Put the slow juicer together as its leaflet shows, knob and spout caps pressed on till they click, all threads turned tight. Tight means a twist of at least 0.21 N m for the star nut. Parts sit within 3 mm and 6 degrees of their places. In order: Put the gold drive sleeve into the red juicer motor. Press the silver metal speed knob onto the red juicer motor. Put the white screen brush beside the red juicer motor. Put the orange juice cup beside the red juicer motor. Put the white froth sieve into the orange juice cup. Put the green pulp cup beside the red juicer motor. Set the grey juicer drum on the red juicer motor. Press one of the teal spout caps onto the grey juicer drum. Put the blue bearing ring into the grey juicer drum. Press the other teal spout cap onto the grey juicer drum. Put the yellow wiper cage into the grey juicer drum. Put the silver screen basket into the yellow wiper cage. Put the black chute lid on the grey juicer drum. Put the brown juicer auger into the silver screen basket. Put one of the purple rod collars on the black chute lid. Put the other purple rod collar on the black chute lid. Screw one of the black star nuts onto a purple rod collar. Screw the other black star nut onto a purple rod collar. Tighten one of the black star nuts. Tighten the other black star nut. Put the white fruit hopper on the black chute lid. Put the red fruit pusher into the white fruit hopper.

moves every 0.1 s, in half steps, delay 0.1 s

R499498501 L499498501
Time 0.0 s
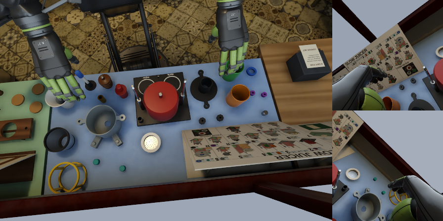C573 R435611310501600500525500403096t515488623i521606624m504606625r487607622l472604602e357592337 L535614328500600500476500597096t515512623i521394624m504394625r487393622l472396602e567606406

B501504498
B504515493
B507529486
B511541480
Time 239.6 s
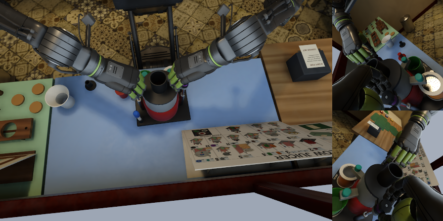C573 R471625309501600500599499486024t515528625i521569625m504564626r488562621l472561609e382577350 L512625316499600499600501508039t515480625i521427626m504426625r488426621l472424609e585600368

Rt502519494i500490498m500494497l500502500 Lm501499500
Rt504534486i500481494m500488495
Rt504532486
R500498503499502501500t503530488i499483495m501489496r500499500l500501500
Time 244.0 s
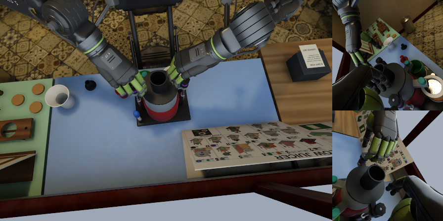C573 R472617310500600500578500438089t515495625i523600626m505598627r489543591l478545591e383562357 L512617316499600499600501508039t515480625i521427626m504426625r488426621l472424609e584596367

Rl500499479
Rr500500494
Ri500501500r500501495l501500497
hold
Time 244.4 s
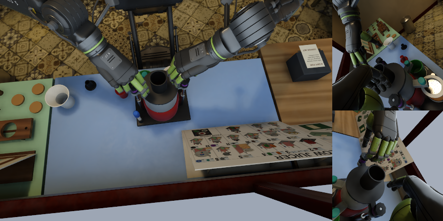C573 R472617310500600500578500438096t515488623i524605624m506606625r490540569l478539561e383562357 L512617316499600499600501508039t515480625i521427626m504426625r488426621l472424609e584596367

Rr500500498
R500496503t500508501i500496501m500495500r500500499 L502498504
R500480503t500510501i500495501m500489500 L513492509500494500500
R500460503t500509501i500495500m500495500e505484507 L529486519500488500500
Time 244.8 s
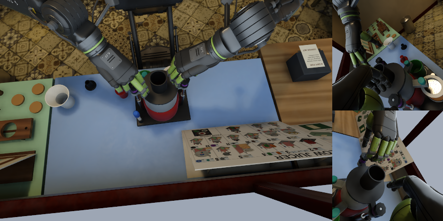C573 R472617310500600500578500438096t515492624i524602626m506604625r490540566l479539560e383562357 L512617316499600500600501509039t515480625i521427626m504426625r488426621l472424609e584596367

R500436503i500499499m500495500e505476513 L551480533500478500500
R494420503499502499500i500502498m500498500 L570476545500470500500
R478438507501510493500i500504498m500497500 L580480549500466500500
R454472509504516487500i500504498 L583488549500464500500
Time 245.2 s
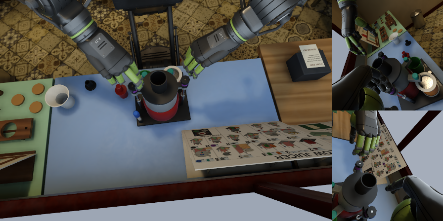C573 R471603310501600499577499436083t515498624i523595627m506597625r490540566l479539560e383558360 L525613323499600499596501527039t515480625i521427626m504426625r488426621l472424609e593595376

R432504508505522483500i500504498 L581500551501464499500e556500593
R421524509505526480500t500504501i500508498m500498500 L581506551501464499500e549500597
R418532512503528479500t500509501i500505499m500496500r500500498l500500498 L581508551501466499500
R420534513505528477500t501500500i501503498m501500500r499500500l500499500 L583510552501466499500
